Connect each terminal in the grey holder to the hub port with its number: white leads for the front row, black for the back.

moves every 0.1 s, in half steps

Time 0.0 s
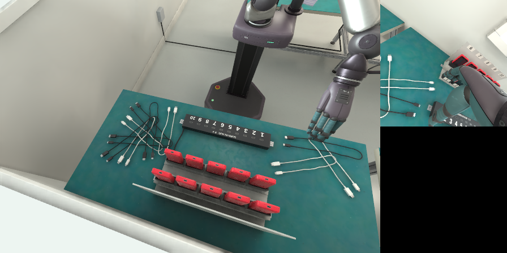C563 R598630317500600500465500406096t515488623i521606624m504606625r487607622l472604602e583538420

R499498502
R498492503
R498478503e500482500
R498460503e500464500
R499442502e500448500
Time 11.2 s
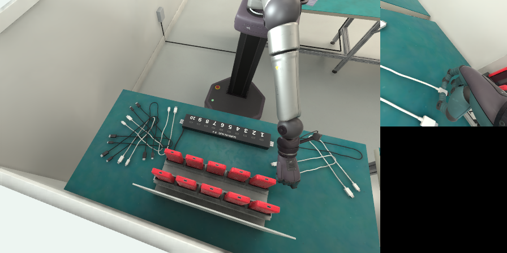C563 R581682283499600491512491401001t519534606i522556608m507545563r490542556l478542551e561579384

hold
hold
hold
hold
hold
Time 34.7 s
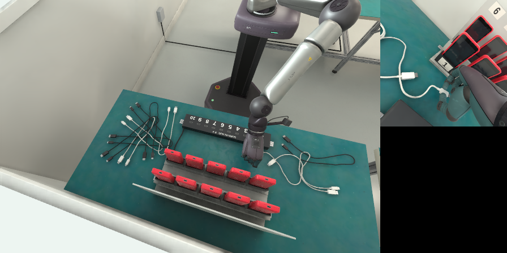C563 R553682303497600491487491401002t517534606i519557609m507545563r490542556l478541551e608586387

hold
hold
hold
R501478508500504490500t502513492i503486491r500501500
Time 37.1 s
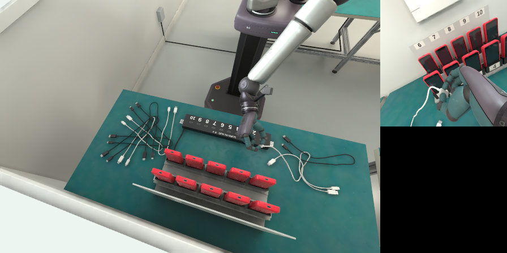C563 R555653304554545429421497439002t517534607i519557609m507545563r490543556l478542551e595566389

R506466492471540476500
R506464489469542477500
R505464486470542480500
R505464484471544481500e552512514
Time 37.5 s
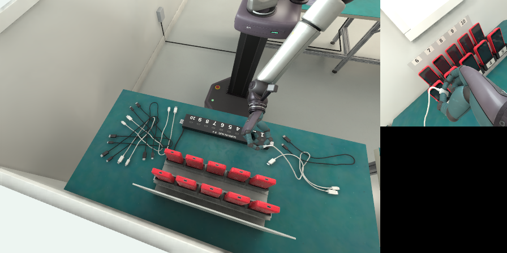C563 R555647301541527413410499457002t517534607i519557609m507545563r490543556l478542551e600566390

R506464482473546485500e557516514
R507464478475548487500
R508466476477550491500
R507470470479550492500
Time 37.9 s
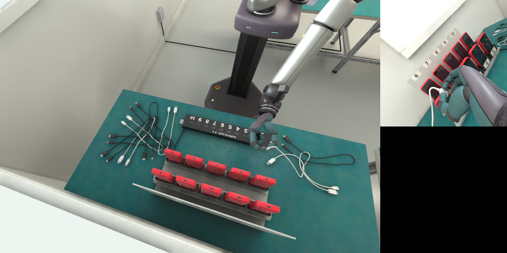C563 R555641297519513403402500480002t517534607i519557609m507545563r490543556l478542551e608568392

R508472469480552493500
R507476463483552493500
R507480463488554493500t504520487
R507486460489554494500
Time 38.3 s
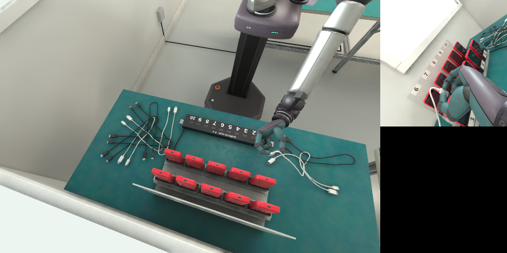C563 R556637291493504400400503507002t517534606i519557609m507545563r490543556l478542551e613571393

R503494455491554496500
R497512443494546495500
R492530430495536496500
R487546433498524496500
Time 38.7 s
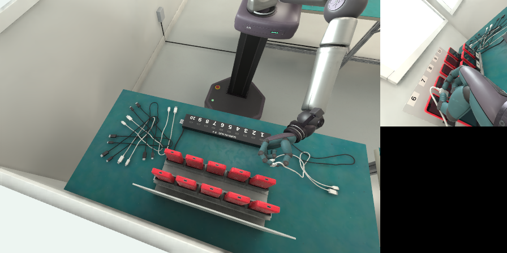C563 R555639282471500404405505529002t517534607i519557609m507545563r490543556l478542551e608580389

R488554446t503520488i504480486
R489540467
R493524485
hold
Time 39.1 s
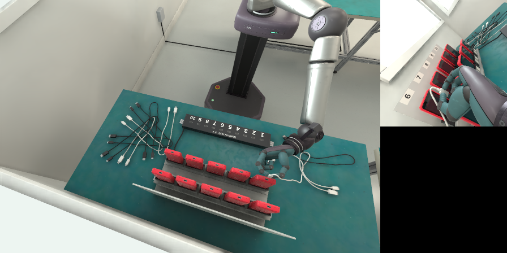C563 R553645276467501406406506533002t517534607i518557609m507545563r490543556l478542551e602592385

hold
hold
hold
hold
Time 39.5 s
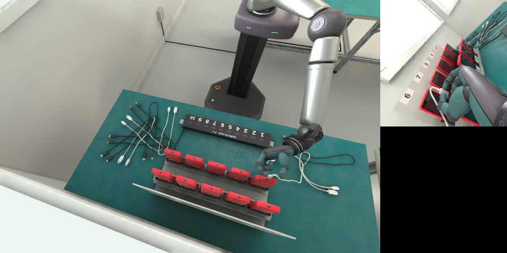C563 R553645276467501406406506533002t517534607i518557609m507545563r490543556l478542551e601593384

hold
R502506501
R503514500
R503516500501500498500
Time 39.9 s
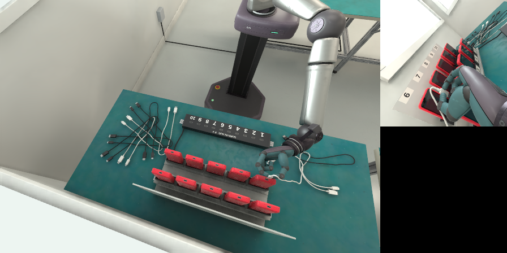C563 R553647276467501406406506533002t517534607i518557609m507545563r490543556l478542551e601594384

R502510501
hold
hold
hold
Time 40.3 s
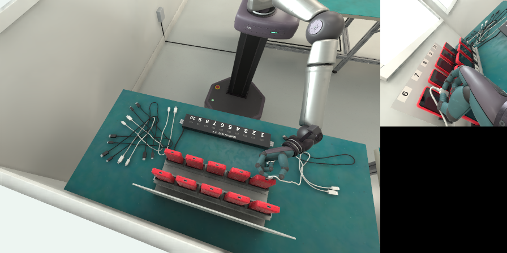C563 R554648276467501406406506533002t517534607i518557609m507545563r490543556l478542551e601595384

hold
R499500502498500499500
R500504503
R500506503
R499506504498502499500
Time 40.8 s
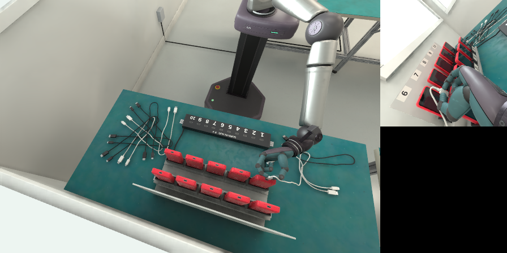C563 R554649275467501406406507533002t517534607i518557609m507545563r490543556l478542551e601595384

R498504503
R498504503
hold
hold
hold
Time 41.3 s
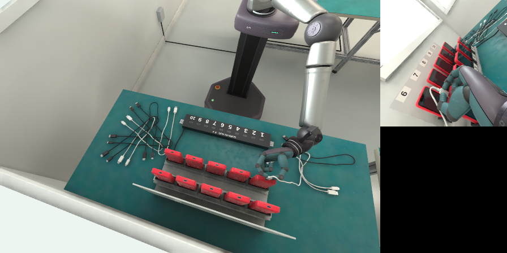C563 R554649275466500406406507534002t517534607i518557609m507545563r490543556l478542551e600596384

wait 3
R498500503
R500500503
R502500501500498500500
R500498500500490500500
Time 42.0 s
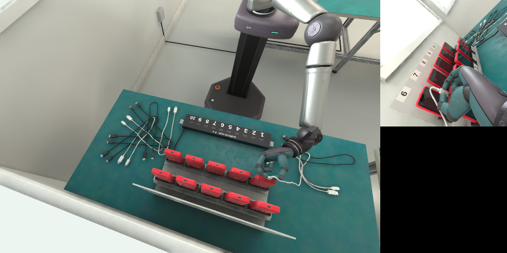C563 R554649275466501406406507534002t517534607i518557609m507545563r490543556l478542551e600596384

R497500500500484500500
R496500502500482500500e518480503
R495500504501484498500
R495500504501492498500
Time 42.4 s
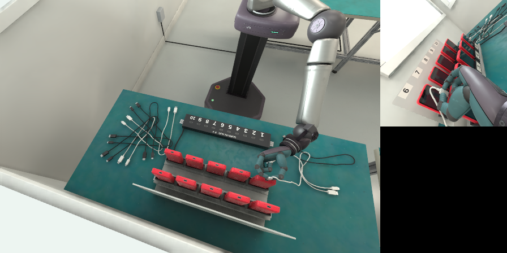C563 R554649275474501403404507526002t517534607i518557609m507545563r490543556l478542551e602594385

R495500504501502498500
R496500505500512500500
R498500506500520500500
R500498507498524499500
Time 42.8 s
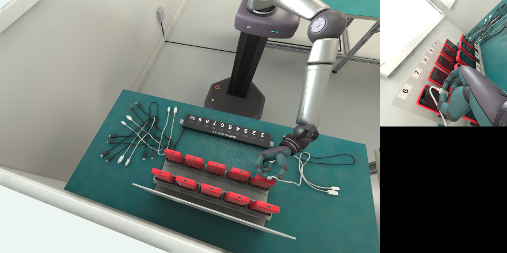C563 R554649275471501404405507529002t517534607i518556609m507545563r490543556l478542551e602594384

R500498507498526499500
R502500507500524500500
R504500505500518500500
R502500504500510500500
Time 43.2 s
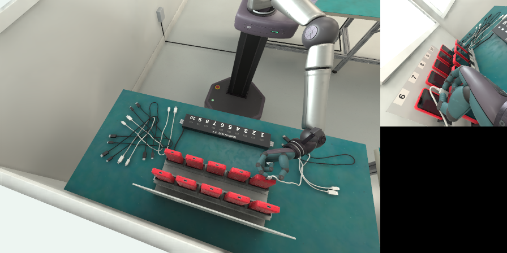C563 R554649276459501409409507540002t517534607i518556609m507545563r490543556l478542551e599599384

R502500501500500500500
R500500500500488500500
R500500500500480500500
R499500502
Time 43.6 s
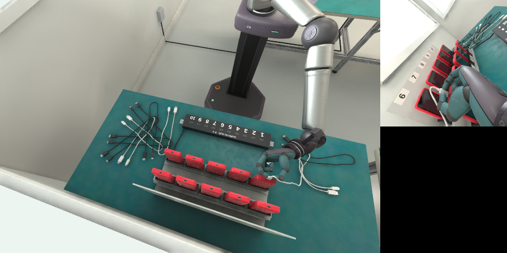C563 R554649276462501408408507538002t517534607i518556609m507545563r490543556l478542551e600598384

R498500503
R495502504
hold
R498502503
